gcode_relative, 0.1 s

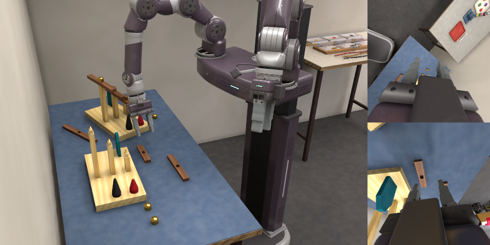R 397 -178 94, -1 31 -95, -99 14 6, 48. L 352 393 361, 27 20 -94, 90 31 32, 46. Base. Camera 1012 981 845, -50 -72 -48, -82 58 -1

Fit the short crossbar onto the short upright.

T1 G91 G1 X3.3 Y-0.7 Z-2.4 A0.4 B-0.5 C-0.9 S47.9
